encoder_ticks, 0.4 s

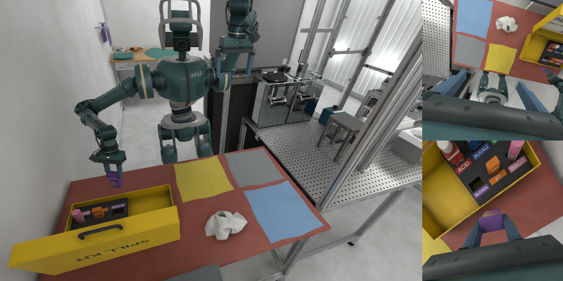R joints 5 68 -10 116 59 -89 51, 393 -407 157, 19 -8 -98, -39 -92 0, 43. L joints 152 10 -132 60 -27 105 -145, 445 111 606, 0 0 -100, 0 -100 0, 110. Torso joints 479. Base. Camera 1117 -199 843, -75 26 -60, 30 95 4
2104,2818,1940,3373,2717,1040,2623,43,3781,2157,542,2733,1737,3241,395,110,479,0,0,2048

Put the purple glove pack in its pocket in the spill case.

2237,2768,1861,3273,2720,1033,2427,33,3781,2157,542,2733,1738,3241,395,110,479,0,0,2048
